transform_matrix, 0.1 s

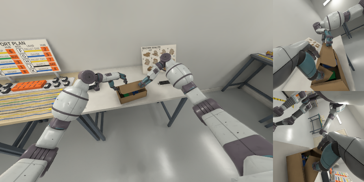R 739 -132 995, 15 62 -77, -83 50 25, 63, tips 23 16 153, 29 98 154, 6 101 155. L 727 46 1004, 20 -37 -91, -44 79 -42, 63, tips 21 -17 153, 30 -100 155, 6 -100 154. Base. Head -7 45. Camera 176 -10 1482, 70 -9 -71, -12 -99 0
right matrix: -0.541 -0.827 0.150 0.739 -0.597 0.504 0.624 -0.132 -0.592 0.249 -0.767 0.995; gripper: 0.063; thumb: 0.023 0.016 0.153; index: 0.029 0.098 0.154; middle: 0.006 0.101 0.155
left matrix: -0.875 -0.442 0.197 0.727 -0.484 0.794 -0.368 0.046 0.006 -0.417 -0.909 1.004; gripper: 0.063; thumb: 0.021 -0.017 0.153; index: 0.030 -0.100 0.155; middle: 0.006 -0.100 0.154
base: 0.000 0.000 0.000
head: -0.121 0.786

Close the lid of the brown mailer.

right matrix: -0.462 -0.850 0.253 0.735 -0.639 0.517 0.570 -0.132 -0.615 0.102 -0.782 0.983; gripper: 0.059; thumb: 0.020 0.019 0.153; index: 0.030 0.099 0.155; middle: 0.006 0.099 0.155
left matrix: -0.889 -0.410 0.203 0.723 -0.457 0.807 -0.374 0.044 -0.010 -0.425 -0.905 0.998; gripper: 0.059; thumb: 0.021 -0.020 0.153; index: 0.030 -0.098 0.154
